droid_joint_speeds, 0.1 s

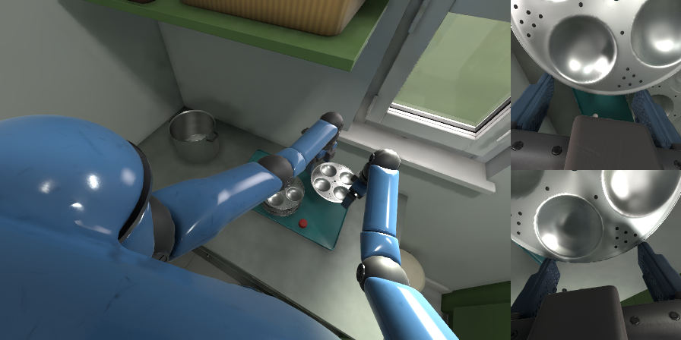R joints -15 35 68 1 -102 -52, 620 -69 163, 1 2 -100, 92 -39 0, 94. L joints -9 52 37 3 -89 -103, 692 107 162, -2 -5 -100, -93 38 0, 94. Torso joints 742. Base. Camera 93 39 879, 50 31 -81, 53 -85 0

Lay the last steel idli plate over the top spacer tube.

[0.00, 0.00, -0.08, 0.00, 0.08, 0.00, 0.00, 0.00, 0.05, -0.16, 0.00, 0.11, -0.01, 0.00, 0.068, 0.000, 0.000, 0.00]
